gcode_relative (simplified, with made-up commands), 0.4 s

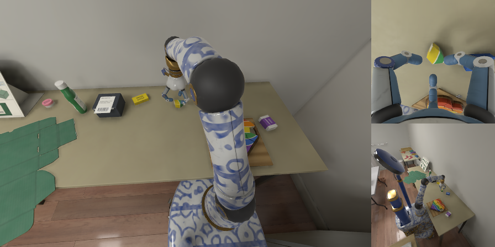R 516 154 48, 0 0 -100, 17 -99 0, 47, tips 0 -32 133, 27 16 132, -27 16 132. Base. Camera 13 147 535, 59 -4 -81, -6 -100 0

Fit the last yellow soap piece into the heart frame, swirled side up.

G91 G1 X4.0 Y-1.8 Z-20.1 A-0.1 B-0.4 C6.5 S46.9
